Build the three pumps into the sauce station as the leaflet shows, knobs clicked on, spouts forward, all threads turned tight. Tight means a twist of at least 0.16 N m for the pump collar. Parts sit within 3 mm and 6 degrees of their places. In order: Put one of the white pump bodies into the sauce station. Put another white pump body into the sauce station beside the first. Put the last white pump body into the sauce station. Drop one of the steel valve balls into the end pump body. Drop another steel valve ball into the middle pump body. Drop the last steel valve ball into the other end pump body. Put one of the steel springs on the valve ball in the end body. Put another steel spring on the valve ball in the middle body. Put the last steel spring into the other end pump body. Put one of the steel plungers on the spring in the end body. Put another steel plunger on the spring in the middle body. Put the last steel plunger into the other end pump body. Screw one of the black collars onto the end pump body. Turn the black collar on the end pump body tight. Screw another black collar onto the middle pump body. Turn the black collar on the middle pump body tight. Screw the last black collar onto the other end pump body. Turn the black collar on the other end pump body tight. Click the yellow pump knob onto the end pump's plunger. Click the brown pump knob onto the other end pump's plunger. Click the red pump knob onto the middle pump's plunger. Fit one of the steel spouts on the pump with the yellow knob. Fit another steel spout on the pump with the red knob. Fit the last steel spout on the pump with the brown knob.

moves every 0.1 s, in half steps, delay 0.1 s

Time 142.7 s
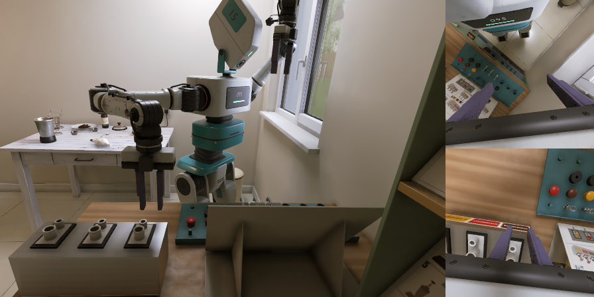C519 R457596392499600500600501504036e405529446 L565501506500600500560500580128e584468569

R587540540
R587542540
R587542540500498498500
R585542539
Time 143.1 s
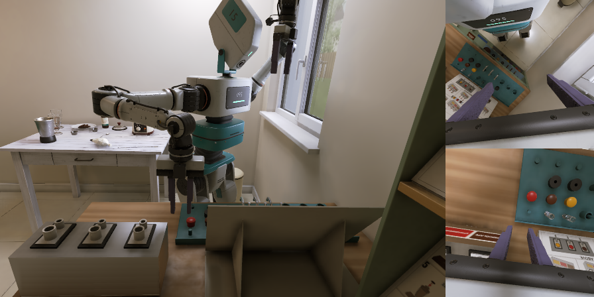C519 R477605401499600500600501505036e411530438 L565501505500600500560500580128e584468569

R579540538
R567532531
R552524523
R534516514
